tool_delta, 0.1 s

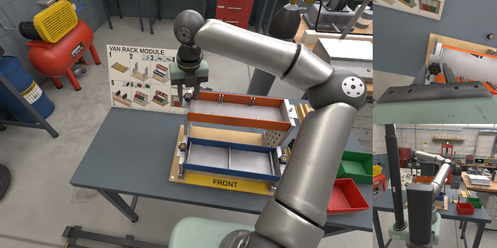R 6 422 456, 0 100 0, 99 0 15, 40. Base. Camera 682, 0 78 63, 100 0 0

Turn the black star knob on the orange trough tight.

R501499501500500501460 B500500500
